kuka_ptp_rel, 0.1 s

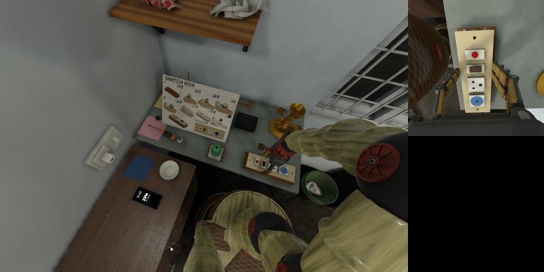R joints 9 -17 52 119 1 27 85, 346 -45 59, 0 1 -100, 100 -7 -1, 83. Torso joints 210. Base. Camera 35 207 852, 44 12 -89, 26 -97 0

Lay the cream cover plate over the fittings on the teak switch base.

PTP_REL {A1 -0.01, A2 0.08, A3 0.05, A4 -0.04, A5 0.00, A6 -0.08, A7 0.01}
GRIP(77.7)
